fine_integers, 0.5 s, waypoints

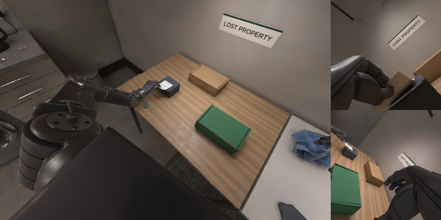R 449 -288 312, 24 29 -93, 59 71 38, 68, tips 12 -1 105, 18 80 105, 3 79 105, -11 80 102, -23 81 89. L 564 406 102, 80 -16 -58, -56 11 -82, 0, tips 13 -37 103, 17 -46 105, 3 -45 105, -10 -40 101, -23 -43 92. Base. Head 35 55. Camera 112 41 679, 47 32 -82, 57 -82 0
44938,-28786,31236,10104,27829,5422,6786,1223,-91,10482,1776,7973,10517,322,7939,10529,-1071,8001,10212,-2282,8087,8941,56364,40647,10164,-14981,18293,-9464,0,1320,-3738,10308,1740,-4565,10491,287,-4490,10480,-1028,-3974,10081,-2310,-4279,9185,0,0,0,6039,9664

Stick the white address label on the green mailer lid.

44990,-28768,31216,10107,27829,5422,6747,1227,-82,10485,1780,7963,10520,325,7957,10530,-1068,8019,10210,-2285,8105,8945,52429,41400,18599,-14959,18319,-9522,0,1447,-4919,9784,1684,-3645,10109,329,-4097,10287,-1040,-3992,10144,-2316,-4273,9185,-7,0,-3,6032,9664
